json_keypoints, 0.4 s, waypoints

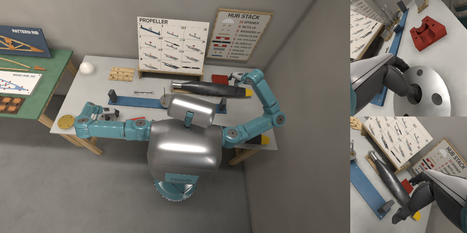R 452 -293 355, 0 0 -100, 97 26 0, 96, tips 15 -12 123, 21 106 124, 4 106 125. L 308 555 20, 0 0 -100, -53 85 0, 49, tips 15 -14 125, 21 -78 126, 5 -78 125. Base. Camera -271 63 1199, 47 0 -88, 8 -100 4
{"right": {"points": [452.3, -292.9, 474.7, 396.0, -307.5, 354.8, 508.1, -277.7, 354.6], "thumb": [15.0, -12.0, 123.1], "index": [21.2, 105.6, 124.3], "middle": [4.0, 106.3, 125.3]}, "left": {"points": [307.8, 554.8, 139.8, 289.7, 584.2, 19.8, 326.3, 525.9, 19.7], "thumb": [15.0, -13.8, 124.6], "index": [21.0, -77.8, 125.5], "middle": [4.6, -77.7, 125.4]}, "base": [0.0, 0.0, 0.000]}

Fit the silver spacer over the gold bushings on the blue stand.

{"right": {"points": [452.0, -292.9, 474.9, 395.7, -307.5, 355.0, 507.8, -277.7, 354.9]}, "left": {"points": [307.7, 554.8, 139.8, 291.9, 580.7, 19.8, 324.0, 529.5, 19.8], "thumb": [15.1, -19.5, 124.6], "index": [21.0, -76.1, 125.5], "middle": [4.0, -74.9, 125.7]}}
